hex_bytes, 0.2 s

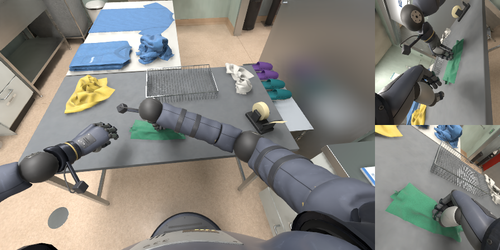R -128 562 390, -8 99 -13, 10 14 99, 0, tips 15 42 124, 21 52 125, 4 49 125, -12 50 122, -27 53 109. L -285 510 298, -4 86 52, -70 34 -62, 14, tips 15 -32 124, 21 -62 126, 4 -61 125, -12 -62 122, -27 -64 109. Base. Head -6 54. Camera 1437, 0 81 58, 100 0 0

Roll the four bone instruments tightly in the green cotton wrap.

7F381581D800800800FFF80A85C7E77F87CA7F47FF7C47F78007D67FE8017C97FF800800800800800800D91800800800800800800800800800800800800800800800800800800800800
